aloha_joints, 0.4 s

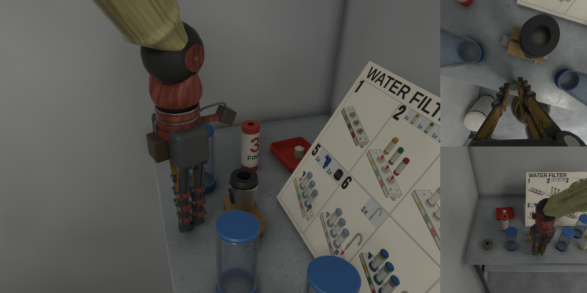R joints -17 27 41 75 0 36 -160, 617 181 47, 0 0 -100, -4 -100 0, 20. Torso joints 260. Camera 397 -246 474, 48 70 -53, 82 -57 -1
[-0.298, 0.474, 0.714, 1.310, -0.002, 0.634, -2.800, 0.15, 0.260]

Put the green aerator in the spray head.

[-0.275, 0.386, 0.641, 1.322, 0.009, 0.784, -2.813, 0.00, 0.260]
